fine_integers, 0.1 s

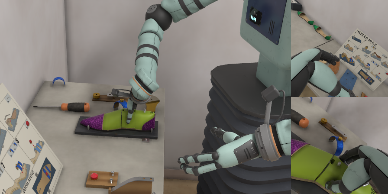R 374 -213 51, 20 -4 -98, -29 -96 -2, 39, tips 13 13 104, 19 64 105, 3 64 105. L 353 343 312, 40 -84 -36, -80 -51 31, 81, tips 13 10 103, 18 -89 104, 3 -89 105. Base. Camera 624 959 769, -22 -85 -47, -97 23 5
37366,-21282,5053,30770,-4611,3142,3860,1336,1294,10431,1884,6441,10532,333,6388,10511,35290,34335,31241,19485,-8160,10734,8060,1267,1025,10333,1784,-8896,10429,342,-8945,10526,0,0,0

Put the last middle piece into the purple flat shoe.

37278,-21337,4701,30777,-4598,3143,2376,1614,4694,9327,1746,4139,9919,355,5159,10168,35261,34342,31247,19486,-8172,10746,8060,1267,1025,10334,1784,-8896,10429,342,-8945,10527,3,4,3
